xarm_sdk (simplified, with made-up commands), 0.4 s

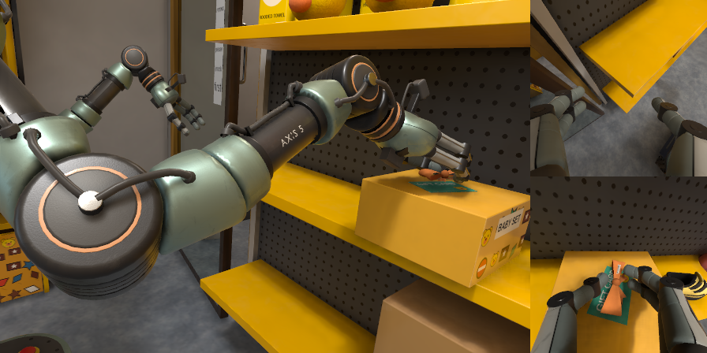R 669 -522 806, 86 -25 -46, -17 -97 20, 23, tips 0 -23 145, 12 15 145, -12 20 146. L 599 170 770, 50 -47 -72, -73 -67 -7, 94, tips 0 56 145, 12 -55 147, -12 -55 147. Camera 103 -757 924, 62 74 -27, 77 -63 7
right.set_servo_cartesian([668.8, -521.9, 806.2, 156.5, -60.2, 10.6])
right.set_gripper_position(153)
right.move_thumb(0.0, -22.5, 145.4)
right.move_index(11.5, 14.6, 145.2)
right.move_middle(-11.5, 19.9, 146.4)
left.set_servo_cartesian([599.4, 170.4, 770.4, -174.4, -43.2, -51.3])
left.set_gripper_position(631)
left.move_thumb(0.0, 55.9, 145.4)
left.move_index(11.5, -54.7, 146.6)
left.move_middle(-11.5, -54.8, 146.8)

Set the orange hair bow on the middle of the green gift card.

right.set_servo_cartesian([667.9, -521.9, 796.7, 156.6, -60.2, 10.5])
right.set_gripper_position(42)
right.move_thumb(0.0, -15.5, 143.4)
right.move_index(11.5, 12.7, 145.2)
right.move_middle(-11.5, 10.9, 144.4)
left.set_servo_cartesian([599.4, 170.7, 770.3, -174.4, -43.2, -51.3])
left.set_gripper_position(634)
left.move_thumb(0.0, 56.7, 145.3)
left.move_index(11.5, -55.1, 146.6)
left.move_middle(-11.5, -55.2, 146.8)
